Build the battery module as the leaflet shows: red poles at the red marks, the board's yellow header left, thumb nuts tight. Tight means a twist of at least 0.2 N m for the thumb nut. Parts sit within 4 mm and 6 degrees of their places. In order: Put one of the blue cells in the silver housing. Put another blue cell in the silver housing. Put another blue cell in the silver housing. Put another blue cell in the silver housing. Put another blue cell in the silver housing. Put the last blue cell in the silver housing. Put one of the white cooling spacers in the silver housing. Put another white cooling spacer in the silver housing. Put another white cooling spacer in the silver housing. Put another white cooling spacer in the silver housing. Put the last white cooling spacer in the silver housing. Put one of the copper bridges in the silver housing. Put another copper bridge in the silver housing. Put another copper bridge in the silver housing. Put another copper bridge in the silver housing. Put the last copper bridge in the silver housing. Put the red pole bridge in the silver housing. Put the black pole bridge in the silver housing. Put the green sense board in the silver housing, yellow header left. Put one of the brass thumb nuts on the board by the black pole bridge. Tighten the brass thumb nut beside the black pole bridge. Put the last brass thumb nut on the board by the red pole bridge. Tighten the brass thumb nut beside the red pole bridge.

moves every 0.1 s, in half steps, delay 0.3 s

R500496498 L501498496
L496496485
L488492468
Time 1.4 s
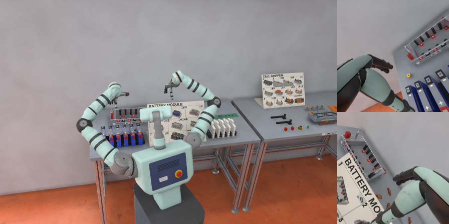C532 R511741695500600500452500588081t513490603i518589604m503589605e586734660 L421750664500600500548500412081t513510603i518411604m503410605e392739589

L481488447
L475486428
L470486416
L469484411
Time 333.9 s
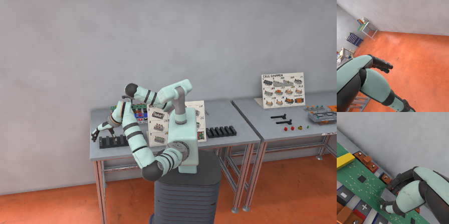C532 R438793744494600499483500599027t513519605i520558606m506558605e454714658 L437712524500600500600500497081t513510603i518411604m503410605e496711474

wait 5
R503494500
R504474501
R512454501500504500500
R539444503500510500500
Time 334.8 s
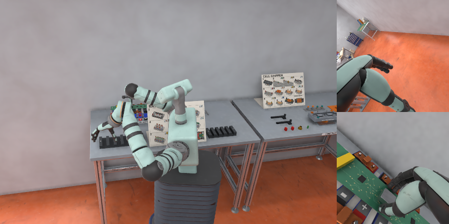C532 R438793744494600499483500599035t513516605i520563606m506563605e454714658 L437712524500600500600500497081t513510603i518411604m503410605e496711474

R571444506500516500500
R594452509500522500500
R604462512500526497500
R608470513500530497500
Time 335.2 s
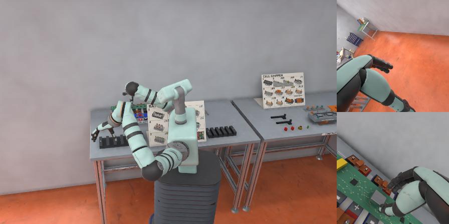C532 R443783744494600499488500599035t513516605i520563606m506563605e457707656 L437712524500600500600500497081t513510603i518411604m503410605e496711474

R610472511500532497500
R610472511500534497500
R610472511500538497500
R612478510500540497500e502502526
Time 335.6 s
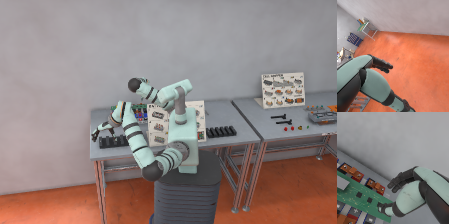C532 R466775746494600500509500600035t513516605i520563606m506563605e459703657 L437712524500600500600500497081t513510603i518411604m503410605e496711474

R612486510500540497500e502504536
R611500512498540496500e499510546
R611514512498542496500
R610528511500542497500
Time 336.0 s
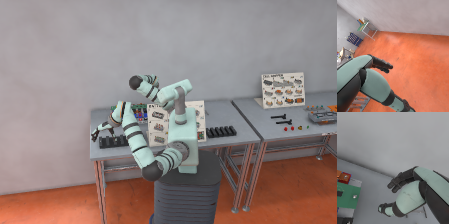C532 R490770748495600501537501593035t513516605i520563606m506563605e461701663 L437712524500600500600500497081t513510603i518411604m503410605e496711474

R602540511500542497500
R598552510500540497500
R595560508500540497500
R593562507498540496500e522546584
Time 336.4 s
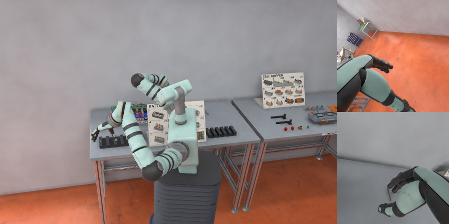C532 R514774750497600501564501577035t513516605i520563606m506563605e462706678 L437712524500600500600500497081t513510603i518411604m503410605e496711474

R592562508500538497500
R592564508500534497500
R592564508500532497500
R590560507500530500500
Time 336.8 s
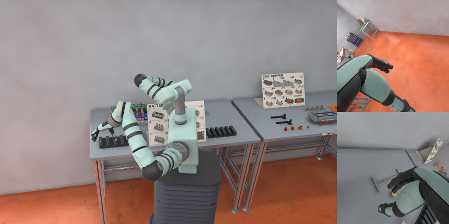C532 R534788751499600500584501554035t513516605i520563606m506563605e467715697 L437712524500600500600500497081t513510603i518411604m503410605e496711474

R586558506500528500500e561534567
R577554505501522498500e560532557
R567544505501516498500e554530545
R554534503500512500500e546526535
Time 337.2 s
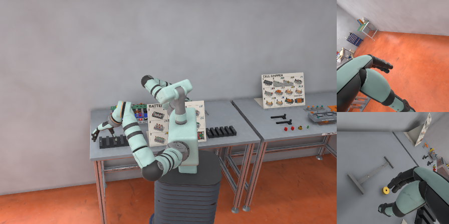C532 R554803753499600499595501532035t513516605i520563606m506563605e480725713 L437712524500600500600500497081t513510603i518411604m503410605e496711474

R540526502500510500500e533518523
R523512502
hold
hold
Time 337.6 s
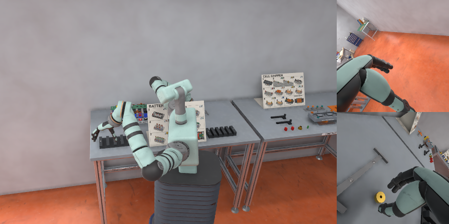C532 R568813754500600499598501520035t513516605i520563606m506563605e490731721 L437712524500600500600500497081t513510603i518411604m503410605e495711474

hold
hold
hold
R501510498t500498500i500502500m500502500
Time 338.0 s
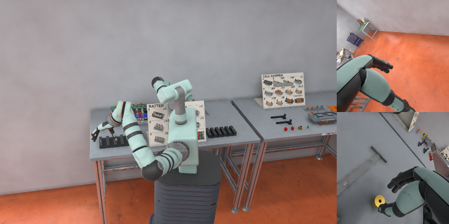C532 R569814754500600499598500519035t513516605i520563606m506563605e491731722 L437712524500600500600500497081t513510603i518411604m503410605e495711474

R501520496
R502522497
R501524498
R501524498
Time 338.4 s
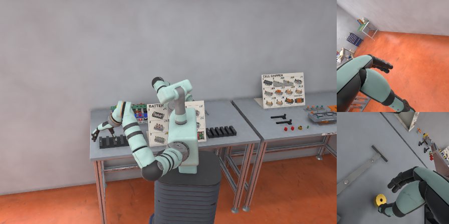C532 R569816754500600499598500519037t513515605i520564606m506564605e492732723 L437712524500600500600500497081t513510603i518411604m503410605e495711474

R500520500
hold
R501500498
hold
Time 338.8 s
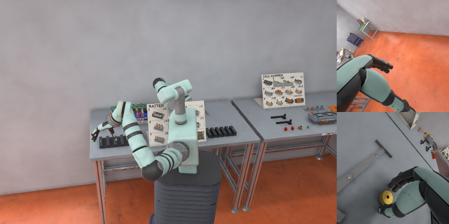C532 R569822754500600499598500519038t513514605i520565606m506565605e494734724 L437712524500600500600500497081t513510603i518411604m503410605e495711474

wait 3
Rt500507500i500494500m500495500
hold
Ri500494500m500495500
Rt500507500i500493500m500495500
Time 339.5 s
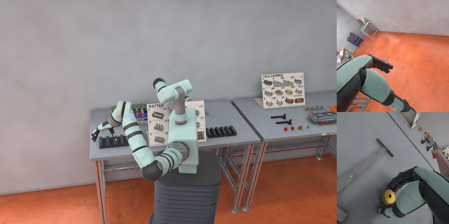C532 R569822754500600499598500519037t513515605i520564606m506564605e494734724 L437712524500600500600500497081t513510603i518411604m503410605e495711474

Rt500506500i500493500m500495500
Rt500506500i500493500m500495500
Rt500501499i500498499m500494500
Rt500506498i500496498m500498499
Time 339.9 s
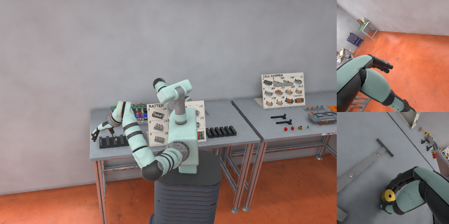C532 R569822754500600499598500519022t513522605i520556606m506558605e494734724 L437712524500600500600500497081t513510603i518411604m503410605e495711474

Rt501511497i499494498m500497498
Rt501514496
Rt501511497
hold
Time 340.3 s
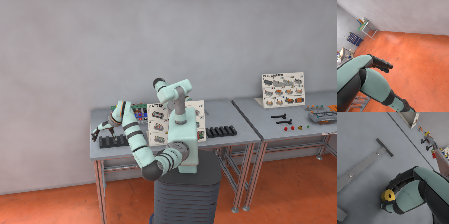C532 R569822754500600499598500519020t512522605i520554605m506556605e494734724 L437712524500600500600500497081t513510603i518411604m503410605e495711474

Rm499496499
Ri499493498
hold
R501490498
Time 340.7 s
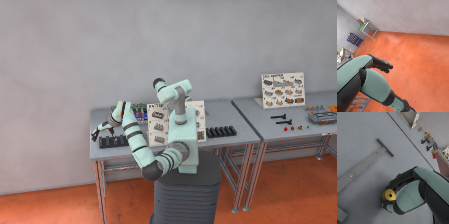C532 R569822754500600499598500519019t512524604i520555606m506557605e494734724 L437712524500600500600500497081t513510603i518411604m503410605e495711474

R501476498t502510497m500496498
R492462497
R478454497t502511497
R455452495t502512497i499493498m500496499
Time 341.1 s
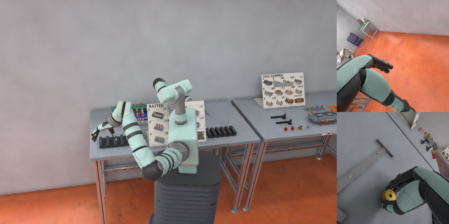C532 R569820754500600499598500519019t512524604i520555606m505556605e493733723 L437712524500600499600500497081t513510603i518411604m503410605e495711474

R430454495t501513497i499492498m500495499
R413458495
R404462494e421502432
R400464493500500500500e427500427
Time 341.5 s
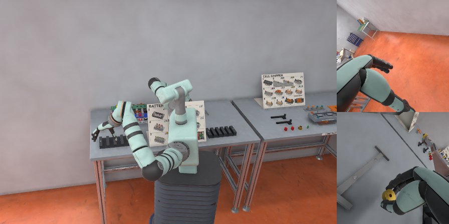C532 R559810753500600500598500519019t513524604i520555606m505556605e481731716 L437712524500600499600500497081t513510603i518411604m503410605e495711474

R400464493e435498422
R399464495
R399464495
R399466495
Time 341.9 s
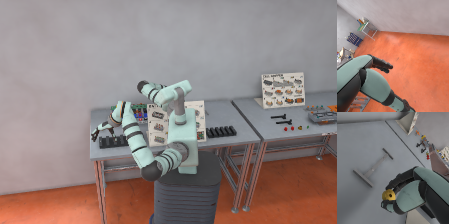C532 R536802753500600500598500519019t512524605i520555606m505556605e464731700 L437712524500600500600500497081t513510603i518411604m503410605e495711474

R397466494e472494439
R396466495e479488443
R399464495e484490452
R399466495e488490458
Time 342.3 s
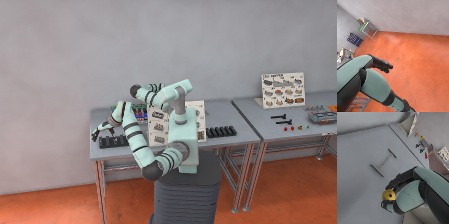C532 R513795752500600500598500519019t512524605i520555606m505556605e455731684 L437712524500600499600500497081t513510603i518411604m503410605e496711474

R403468496e492488465
R410472496
R422478497
R436488497
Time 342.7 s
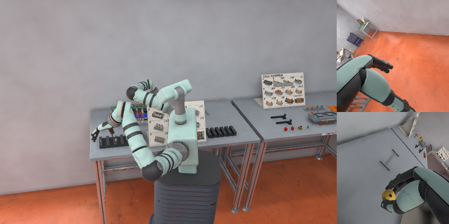C532 R490787751500600500598500519019t512524605i520555606m505556605e452728674 L437712524500600500600500497081t513510603i518411604m503410605e496711474

R452498498t503512497
R471508499
R490518500
R500518500e499508502
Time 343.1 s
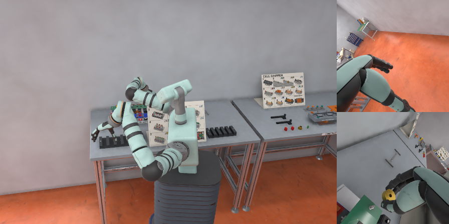C532 R475785750501600500598499519019t512524605i520555606m505556605e451728672 L437712524500600500600500497081t513510603i518411604m503410605e496711474

Re500498503
hold
hold
hold
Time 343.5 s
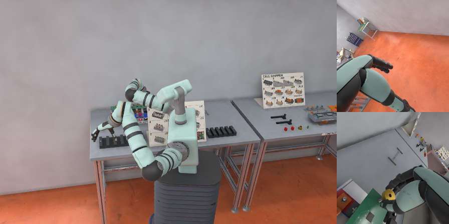C532 R474788750500600500598500519019t513524605i520555606m505555605e451730672 L437712524500600500600500497081t513510603i518411604m503410605e496711474

R503502500
R503508500
R503508500
R503506500
R503504500
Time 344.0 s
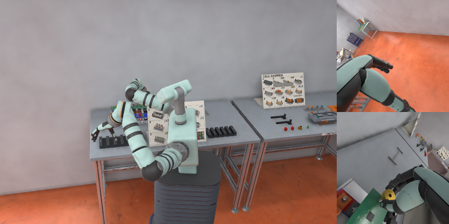C532 R474789750500600500598500519019t513524605i520555606m505555605e451730672 L437712524500600500600500497081t513510603i518411604m503410605e495711474

R503504500
R503508500t500512496i498491497m501496498
R503508500
hold
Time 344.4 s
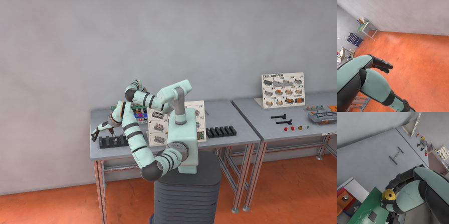C532 R474791750500600500598500519019t514524605i520554606m505555605e451731672 L437712524500600500600500497081t513510603i518411604m503410605e495711474

hold
Rt501513497i499493498m500497499
hold
Rt500510498i499495499m500498500
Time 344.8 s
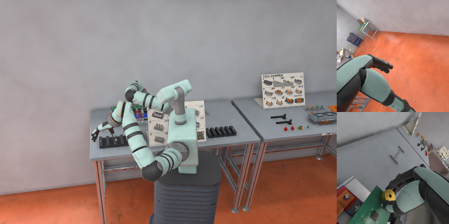C532 R474792750500600500598500519019t513523605i520554605m506555604e451732672 L437712524500600500600500497081t513510603i518411604m503410605e496711474

Rt500503500i500498500m500499500
Rt500499500i500501500m500501500
Rt500499500i500501500
Rt500498500i500502500m500502500
Rm500502500
R502498501i500502500m500502500
Rm500501500
Ri500502499
hold
R500496503i500501500m500501501
R490496515
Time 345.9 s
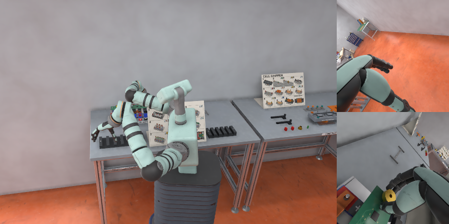C532 R474792750500600500598500519025t513520605i520557606m506558605e451732673 L437712524500600500600500497081t513510603i518411604m503410605e495711474

R481496521
R489496502
R500498476m499496499
R505498462m499495498
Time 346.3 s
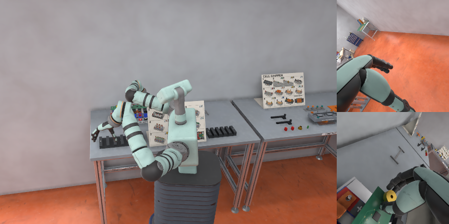C532 R472792752500600500598500519027t513520605i520558605m506561606e451733675 L437712524500600500600500497081t513510603i518411604m503410605e495711474

R510496461m499493498e495490465
R522496476m499494497e498492482
R531496497i498494499m500499500e502494501
R523498519i499497499
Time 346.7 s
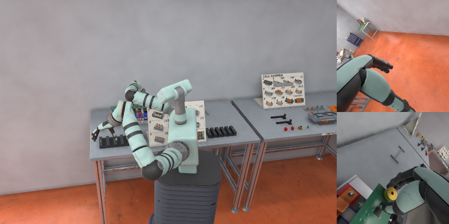C532 R472792748500600500598500519029t513520605i522563606m505560606e450732669 L437712525500600499600500497081t513510603i518411604m503410605e495711474

R506498533i500500499m500502501
R497498539i500501500
R492498539t504504499m500501500
R482500522t504507499
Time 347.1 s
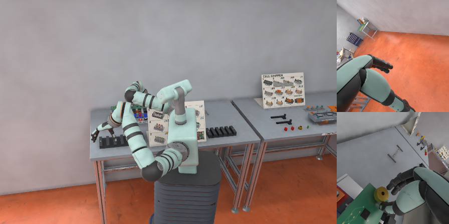C532 R476792749500600500598500519028t511517605i520557605m505558605e451731672 L437712524500600500600500497081t513510603i518411604m503410605e496711474

R471498499t502504499
R483496479t500501500
R501496464
R507498459e494488464
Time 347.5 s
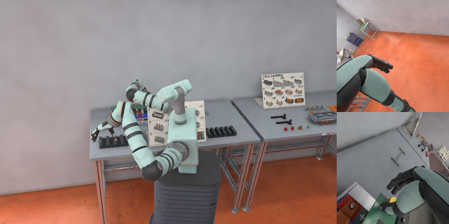C532 R472792755500600499598500519026t513520604i520559605m505559605e452733676 L437712524500600500600500497081t513510603i518411604m503410605e496711474

R510496461m499494499e494490467
R522496476m500495499e497498481
R530498499i499494499m500499500e500500503
R522498520i500498500
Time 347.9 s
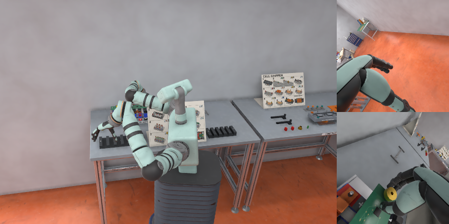C532 R472792748500600500598500519029t513520604i521563606m505560605e450731669 L437712524500600499600500497081t513510603i518411604m503410605e495711474

R506500533
R497498539
R492498539
R482498522t506506500
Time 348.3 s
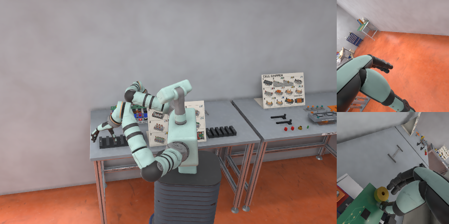C532 R476792749500600500598500519027t510518605i520558605m505558605e451732672 L437712524500600500600500497081t513510603i518411604m503410605e496711474

R473498500
R483498479t501501500
R501496464t499500500e493492468
R507496459e494488464
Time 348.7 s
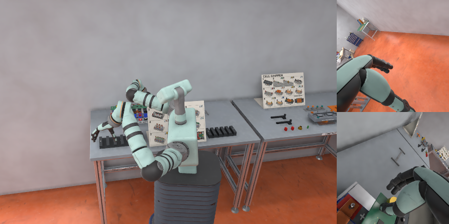C532 R472792755500600499598500519026t513520605i520558605m505558605e452733676 L437712524500600500600500497081t513510603i518411604m503410605e496711474

R509496460m499494499e494492467
R520498478e497498483
R532498500i498495499m500499500e500500503
R523498519e503502519
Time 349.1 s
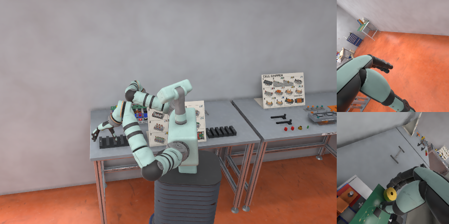C532 R472792748500600500598500519028t513520605i521563606m505560606e450731669 L437712524500600499600500497081t513510603i518411604m503410605e495711474

R506498533m500501500e505506531
R497498539i501500500e507506535
R492498539t505504500i501501500
R482500522t506506499
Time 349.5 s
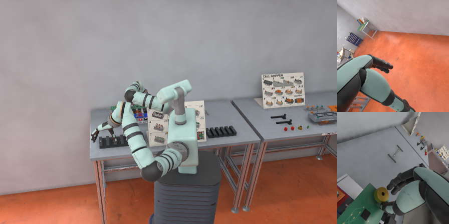C532 R476792748500600500598500519027t509518605i519558605m505558605e451732672 L437712524500600500600500497081t513510603i518411604m503410605e496711474

R471500499
R483496479t501501500
R500496466t499500500
R506496460t499499500
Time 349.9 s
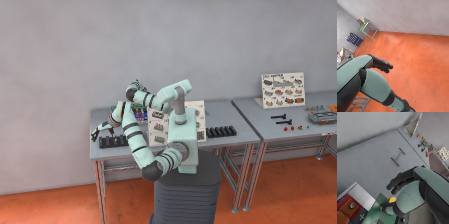C532 R473792754500600499598500519026t513520605i520559605m505559605e452733676 L437712524500600500600500497081t513510603i518411604m503410605e496711474

R510496461m500494499
R522498476i499496500m500495499e498490482
R531498497i498494499m500499499
R522496520i499497500
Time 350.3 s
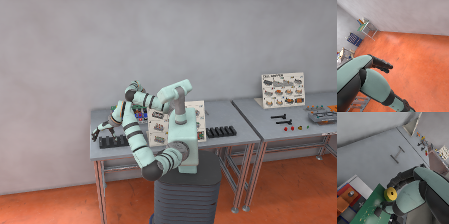C532 R472792748500600500598500519029t513520604i521563606m505560606e450732669 L437712524500600499600500497081t513510603i518411604m503410605e496711474

R506498533i500499500m500501500
R497500539i500501500
R494498537t504504500
R482498522t505507500
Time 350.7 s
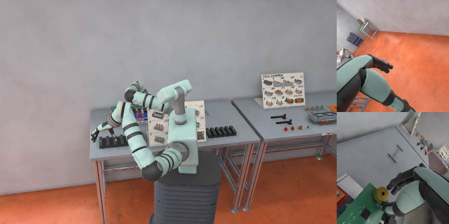C532 R476792749500600500598500519028t510518604i520558605m505558605e451732672 L437712524500600500600500497081t513510603i518411604m503410605e496711474

R471498499t503505500
R483498479t501501500
R500496466
R507496459t499499500e494488464
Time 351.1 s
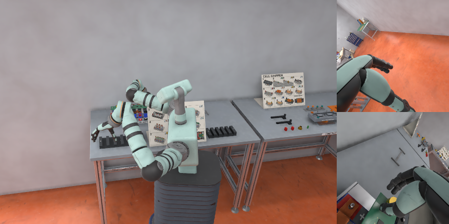C532 R472792755500600499598500519026t513520604i520559605m505559605e452733676 L437712524500600500600500497081t513510603i518411604m503410605e496711474

R508496461m499494499
R511498481i499496500m499495499
R514498500i499494500m500499500
R513498506i499494499
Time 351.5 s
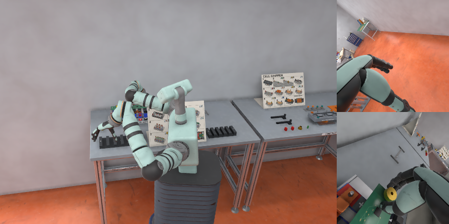C532 R472792748500600500598500519029t513520604i521563606m506560605e450731669 L437712524500600499600500497081t513510603i518411604m503410605e496711474

hold
Ri500499500
hold
R499496504i501501500
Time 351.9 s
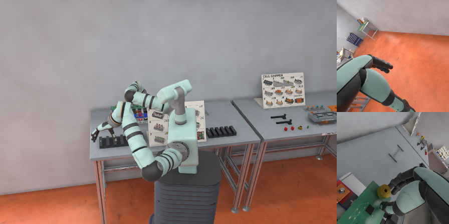C532 R474792747500600500598500519025t513520604i520558605m505558605e450732670 L437712524500600500600500497081t513510603i518411604m503410605e496711474

R487496525
R476496542i500501500
R487498518
R500498483
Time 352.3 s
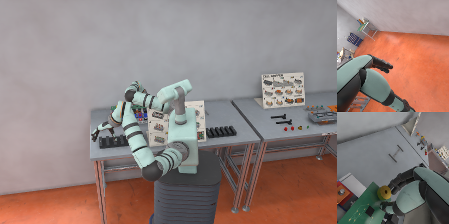C532 R474792748500600500598500519026t513520604i520558605m506558605e451732672 L437712524500600500600500497081t513510603i518411604m503410605e496711474

R505498465m500495499e494490464
R508498461m499493498e494492467
R522496476i499496499e497498481
R532496496i499494499m500499499e500498500
